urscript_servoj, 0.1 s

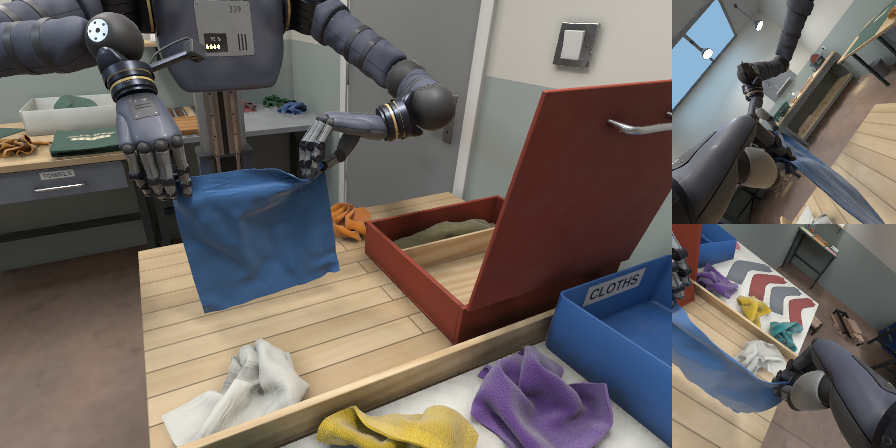R joints 71 51 -74 111 52 -68 59, 562 -172 1070, -2 11 -99, 100 9 -1, 0, tips 15 42 124, 23 51 126, 2 47 125, -12 47 122, -28 49 109. L joints 58 27 -56 65 129 -77 -97, 561 33 1069, 0 -61 -79, 38 73 -57, 0, tips 13 -43 123, 22 -48 125, 5 -50 127, -12 -47 122, -28 -49 109. Torso joints 809. Base. Camera 1165 -195 1304, -81 37 -46, 41 91 1
servoj([1.2318, 0.8910, -1.2932, 1.9377, 0.9125, -1.1949, 1.0270]) # right
rq_move(255) # right
set_thumb([0.015, 0.042, 0.124]) # right
set_index([0.023, 0.051, 0.126]) # right
set_middle([0.002, 0.047, 0.125]) # right
set_ring([-0.012, 0.047, 0.122]) # right
set_little([-0.028, 0.049, 0.109]) # right
servoj([1.0181, 0.4649, -0.9732, 1.1291, 2.2486, -1.3423, -1.6861]) # left
rq_move(255) # left
set_thumb([0.013, -0.043, 0.123]) # left
set_index([0.022, -0.048, 0.125]) # left
set_middle([0.005, -0.050, 0.127]) # left
set_ring([-0.012, -0.047, 0.122]) # left
set_little([-0.028, -0.049, 0.109]) # left
set_torso([0.809])
set_base([0.000, 0.000, 0.0000])

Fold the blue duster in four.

servoj([1.2312, 0.8903, -1.2942, 1.8756, 0.9280, -1.1628, 0.9711]) # right
rq_move(253) # right
set_thumb([0.020, 0.078, 0.105]) # right
set_index([0.018, 0.027, 0.115]) # right
set_middle([0.005, 0.037, 0.120]) # right
servoj([1.0606, 0.4123, -1.0059, 1.0450, 2.2275, -1.3359, -1.6853]) # left
set_thumb([0.020, -0.076, 0.105]) # left
set_index([0.018, -0.029, 0.115]) # left
set_middle([0.005, -0.036, 0.119]) # left
set_little([-0.028, -0.050, 0.109]) # left
set_base([0.000, 0.000, 0.0001])
